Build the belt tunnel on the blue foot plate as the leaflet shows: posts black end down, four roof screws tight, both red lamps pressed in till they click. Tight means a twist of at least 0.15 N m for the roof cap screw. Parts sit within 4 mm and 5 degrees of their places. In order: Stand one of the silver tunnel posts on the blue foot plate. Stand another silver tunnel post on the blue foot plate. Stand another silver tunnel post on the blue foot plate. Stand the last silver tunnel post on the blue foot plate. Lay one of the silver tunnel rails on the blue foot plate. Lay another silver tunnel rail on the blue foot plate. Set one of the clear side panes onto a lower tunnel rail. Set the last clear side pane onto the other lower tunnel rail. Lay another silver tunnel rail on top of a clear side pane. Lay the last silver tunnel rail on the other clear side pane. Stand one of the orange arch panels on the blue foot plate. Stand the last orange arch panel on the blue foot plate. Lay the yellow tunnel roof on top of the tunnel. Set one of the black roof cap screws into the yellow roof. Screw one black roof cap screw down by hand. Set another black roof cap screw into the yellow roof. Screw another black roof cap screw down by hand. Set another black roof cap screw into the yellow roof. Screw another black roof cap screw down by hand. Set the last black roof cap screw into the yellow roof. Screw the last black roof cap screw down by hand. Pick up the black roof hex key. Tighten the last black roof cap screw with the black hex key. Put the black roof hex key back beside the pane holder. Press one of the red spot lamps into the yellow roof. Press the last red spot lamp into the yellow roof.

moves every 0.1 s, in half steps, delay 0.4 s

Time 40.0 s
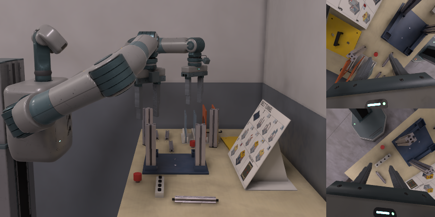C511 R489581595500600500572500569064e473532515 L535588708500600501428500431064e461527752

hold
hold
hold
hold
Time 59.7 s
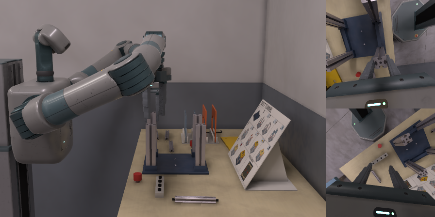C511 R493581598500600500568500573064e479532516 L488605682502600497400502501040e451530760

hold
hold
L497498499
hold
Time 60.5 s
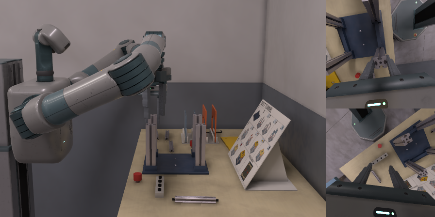C511 R493581598500600500568500573064e479532516 L488607681500600500400500501040e453530759

hold
L499498498500500500524
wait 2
L497500499
L497494499
L497482499
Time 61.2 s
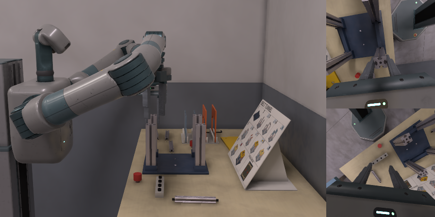C511 R493581598500600500568500573064e479532516 L488606681500600499400500501062e453530759

L497460499
L497432499
L497422508500500500478
L498432528e470484512
L499462558e460506533
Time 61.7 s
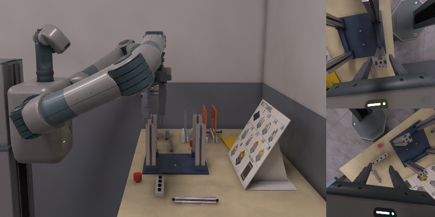C511 R493581598500600500568500573064e479532516 L488606681500600499400500501064e453530759

L500500596500498500500e446540559
L501530626502496499500e436566575
L502552643e426584582
L501562650502496499500e422592578
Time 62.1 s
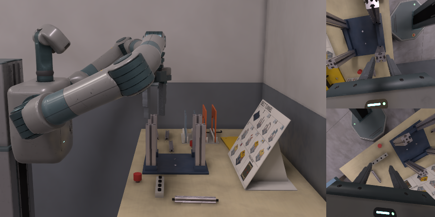C511 R493581598500600500568500573064e479532516 L488594684500600499400500501042e448527761

L501568650502496499500e422594569
L501570650503496501500e421594562
L501572650503496501500e423590553
L501572650502496499500e423584544
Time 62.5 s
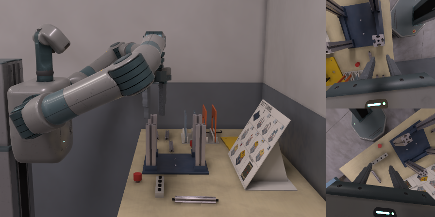C511 R493581598500600500568500573064e479532516 L489598701500600499400500500042e439535770

L500574651502496499500
L501576648504496498500
L502578648504496498500
L502580639504496500500
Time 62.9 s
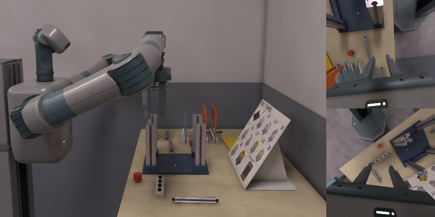C511 R493581598500600500568500573064e479532516 L490611729500600499400500497042e422554784

L500580624
L501572599
L499558567502498499500
L500538538
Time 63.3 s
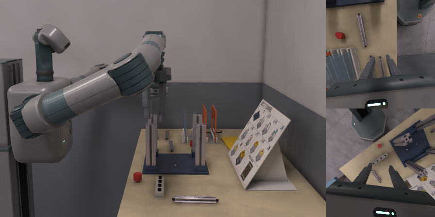C511 R493581598500600500568500573064e479532516 L490622750500600499400500495042e414564787

L499520516
hold
hold
L499498498502500499500
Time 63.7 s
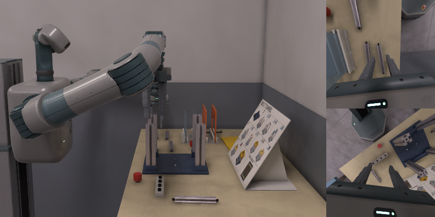C511 R493581598500600500568500573064e479532516 L490635769499600499400499494042e408570789

hold
L499498498
L499504498
L497512499500498500500
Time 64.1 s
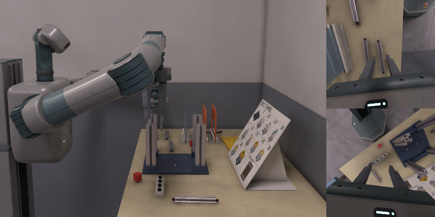C511 R493581598500600500568500573064e479532516 L491637771500600500400500493042e407571789

L497528499
L497542499502498499500
L497544499
L499534498
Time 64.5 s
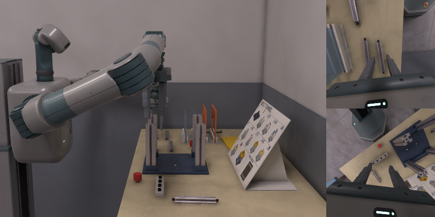C511 R493581598500600500568500573064e479532516 L491638771500600500400500493042e407571789

L497520499
hold
hold
L499498498500500500460
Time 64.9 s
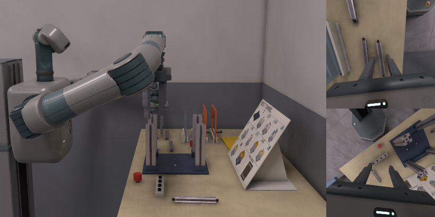C511 R493581598500600500568500573064e479532516 L491644771500600501400500492042e407572789

L499498498500500500460
L499498498500500500473
hold
hold
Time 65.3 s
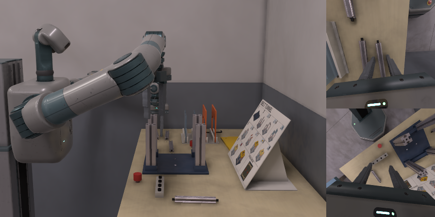C511 R493581598500600500568500573064e479532516 L490646771500600501400500492041e407572789

hold
L497484499
L498466496
L499430494
L498400487
L498370472499500498500
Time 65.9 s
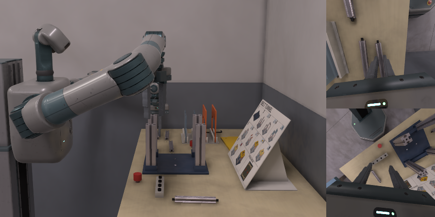C511 R493581598500600500568500573064e479532516 L491646771500600501400500492019e408572789

L496356451499500498500
L497356424500502496500
L496366400499502494500e537450489
L495384378499504494500e542442486
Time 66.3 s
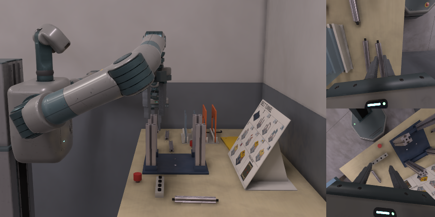C511 R493581598500600500568500573064e479532516 L491632769501600500400501492019e407570789

L496398362498504492500
L495416351498504492500
L495430342497504490500
L495440338496504491500e566426466
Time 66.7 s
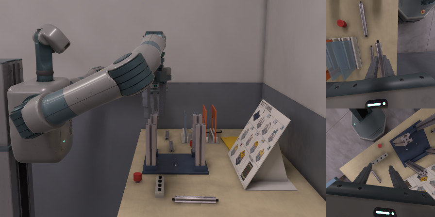C511 R493581598500600500568500573064e479532516 L491610755504600500400504493019e412564788

L495448334496504491500e571418459
L493450333496504491500e579412447
L494452332497504490500e580410441
L494454332497504490500e583406429
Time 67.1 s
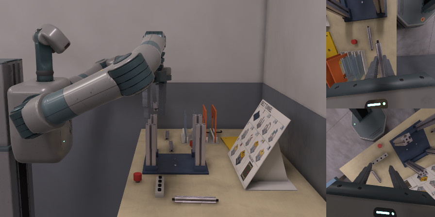C511 R493581598500600500568500573064e479532516 L490598730510599500401510495019e421553784

L494454332497504490500e584404417
L494458330497504488500e585404406
L494462327497504488500e585406395
L494476327497504488500e584412384
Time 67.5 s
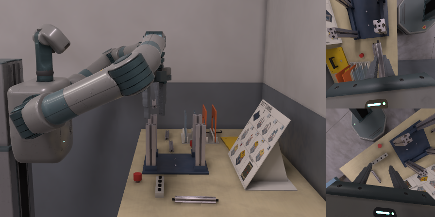C511 R493581598500600500568500573064e479532516 L490590704516599499401516497019e434538774

L495492334496504491500e581422379
L495520360497504493500
L495546393497504495500
L496556436
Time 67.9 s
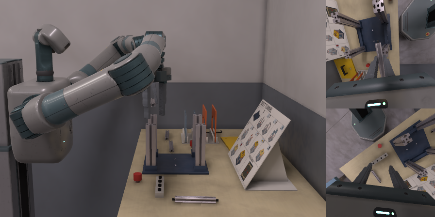C511 R493581598500600500568500573064e479532516 L489584676522598498402522499019e448522758

L498550468
L498532487497500499500
hold
hold
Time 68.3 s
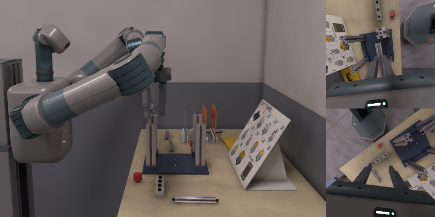C511 R493581597500600500568500573064e479532516 L489589657525597498403525501019e459515742

L497500499
hold
hold
hold
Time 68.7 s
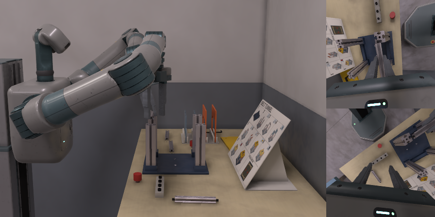C511 R493581598500600500568500573064e479532516 L489593656526597497403526501019e461516741

hold
L496502502
L496506502
L496510502
L496512502
L497510504
L497506504
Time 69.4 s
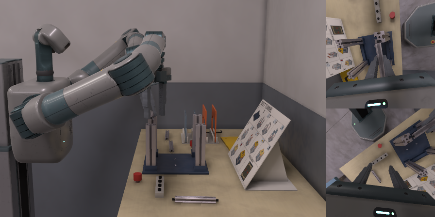C511 R493581598500600500568500573064e479532516 L489594656526597497403526501019e461516741

L497504504502500499500
L498504501504500500500
L498504501
L499506498504498500500
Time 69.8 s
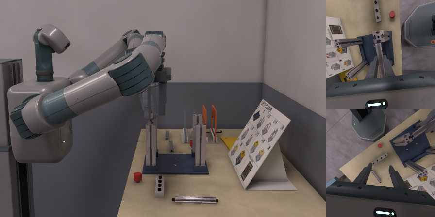C511 R493581598500600500568500573064e479532516 L489596656526597497403526501019e461517742

L497506499
L497508499502500499500
L495506498502500499500
L493504499
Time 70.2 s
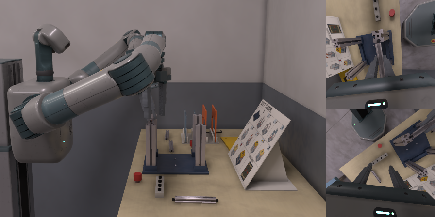C511 R493581598500600500568500573064e479532516 L489597657526597499403526501019e462517740

L493504499501500506500e503500496
L496504500499500512500
L497506499501500520500
L497506499500500522500
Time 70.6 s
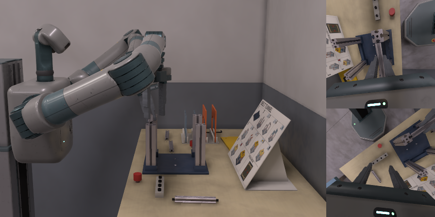C511 R493581598500600500568500573064e479532516 L489598656526597500403526501019e463517740

hold
L497502499500500509500
hold
hold
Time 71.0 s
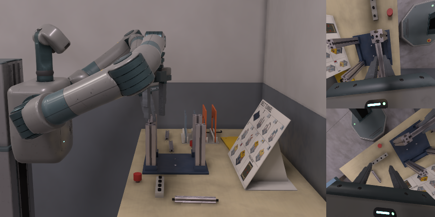C511 R493581598500600500568500573064e479532516 L488599656517599500401517501019e464518739

hold
hold
L498500501499500503500
L497502499501500506500
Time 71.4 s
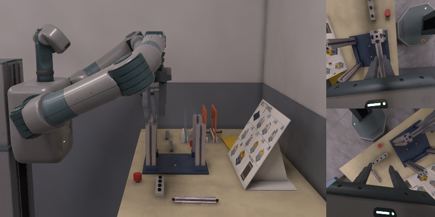C511 R493581598500600500568500573064e479532516 L488600656513599500401513501019e465519739

L497506499500500509500
L497510499502500513500
L498512501500500513500
L498514501500500513500
L498522501499500512500
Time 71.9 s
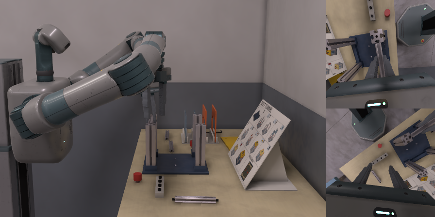C511 R493581598500600500568500573064e479532516 L488600656511599500401511501019e466520739

L497536499500500509500
L497558499e523530493
L497578499e527536491
L498594501e531546492
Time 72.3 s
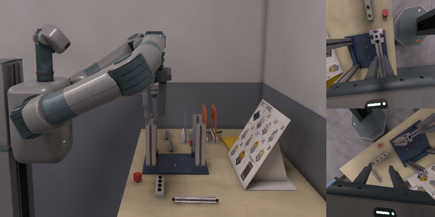C511 R493581598500600500568500573064e479532516 L488603656503600500400503501019e468523739

L497600499500500500500e534552492
L497602499e534556492
L497598499e533556491
L497582499e528550493
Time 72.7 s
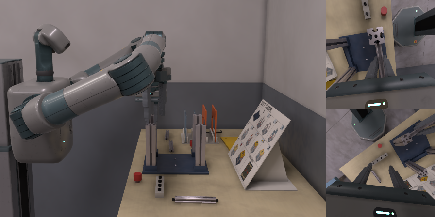C511 R493581598500600500568500573064e479532516 L488613656500600500400500501019e472529738

L497564499e522540494
L498544501e514528493
L498530501
L497516499
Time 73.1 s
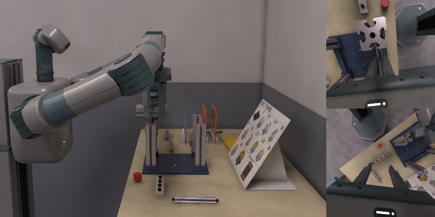C511 R493581598500600500568500573064e479532516 L488630656500600500400500501019e478537736

hold
hold
hold
hold
